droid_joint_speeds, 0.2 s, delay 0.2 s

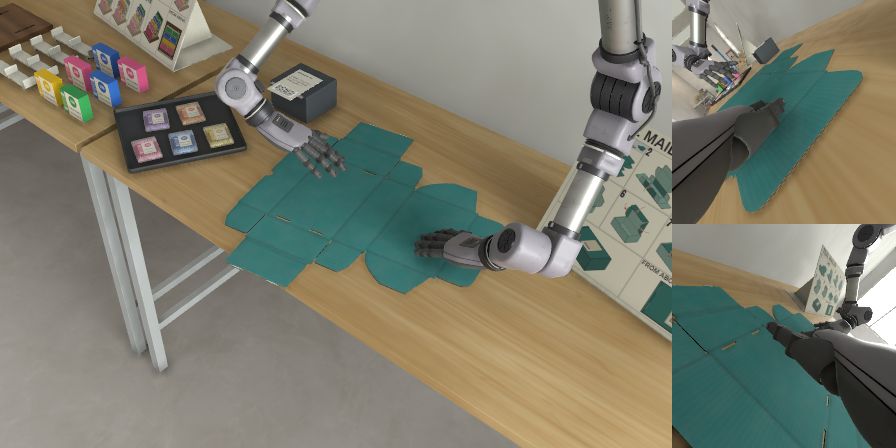R joints -23 29 75 -112 84 42, 135 -285 872, -6 11 -99, -42 90 12, 37, tips 72 91 81, 29 137 104, 5 149 107, -19 137 106, -42 114 94. L joints -27 8 68 -121 64 45, 100 125 797, -2 -12 -99, 16 98 -12, 29, tips 55 -104 74, 30 -142 97, 5 -154 102, -20 -145 98, -44 -123 85. Torso joints 695. Base. Camera 1069 679 1915, -55 -50 -67, -68 73 0

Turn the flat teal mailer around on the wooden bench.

[-0.01, 0.06, -0.11, 0.10, -0.12, -0.02, 0.71, -0.015, 0.008, -0.004, -0.004, -0.012, 0.007, 0.000, 0.000, 0.000, 0.000, 0.000, 0.000, 0.000, -0.001, 0.007, 0.00, 0.00, 0.00, 0.00, 0.00, 0.00, 0.85, 0.000, 0.000, 0.000, 0.000, 0.000, 0.000, 0.000, 0.000, 0.000, 0.000, 0.000, 0.000, 0.000, 0.000, 0.000, 0.000, 0.000, 0.000, 0.00]
